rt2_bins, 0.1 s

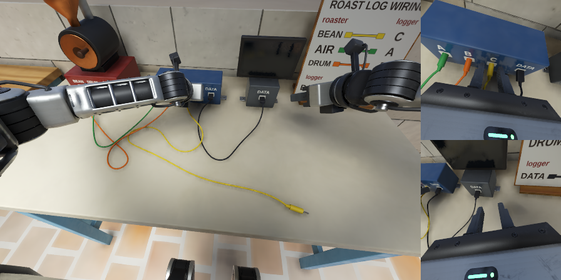R 542 -207 123, 72 26 -64, 34 -94 0, 32. L 617 125 56, 77 0 -63, 0 -100 0, 28. Base. Head 5 50. Camera 117 7 414, 64 6 -77, 10 -100 0

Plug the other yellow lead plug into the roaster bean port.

0 128 128 128 128 128 128 181 124 128 132 128 128 128 190 128 128 128 128 128
